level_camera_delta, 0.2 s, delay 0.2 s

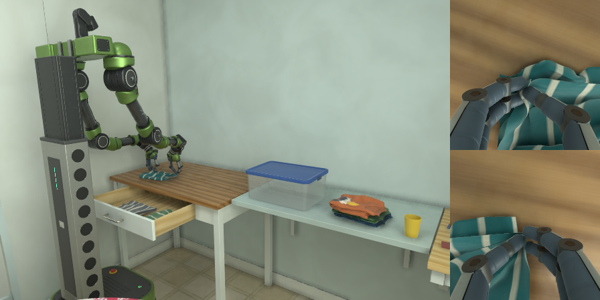R -344 587 2176, 13 98 16, 91 -6 -40, 0, tips 0 -9 146, 12 6 147, -12 6 148. L -521 587 2252, 6 99 12, 91 0 -42, 0, tips 0 6 142, 12 -7 144, -12 -6 145. Base. Camera 1400, 0 20 98, 100 2 0

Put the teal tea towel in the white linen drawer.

R501503509500500500500t500529482i500478488m500477487 L499503505497495503500t500482490i500515493m500515493 B500500500
